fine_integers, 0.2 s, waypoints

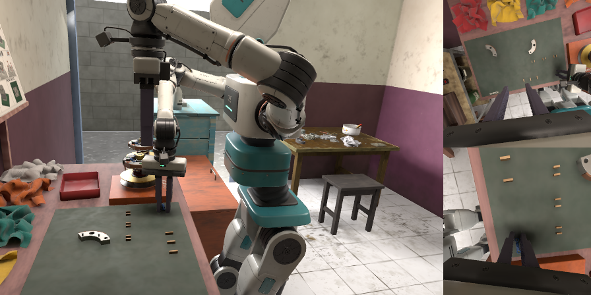R 361 108 872, 0 0 -100, 98 -20 0, 17. L 406 371 1177, 0 0 -100, 0 -100 0, 44. Base. Camera 390 1071 1368, -20 -94 -29, -98 19 7
36081,10815,87157,24326,19862,-33,1678,40633,37112,117695,31416,15,21,4444,0,0,0

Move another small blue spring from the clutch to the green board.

36174,10777,89557,24669,19435,-34,1678,40632,37115,117695,31415,17,21,4444,-1,1,3
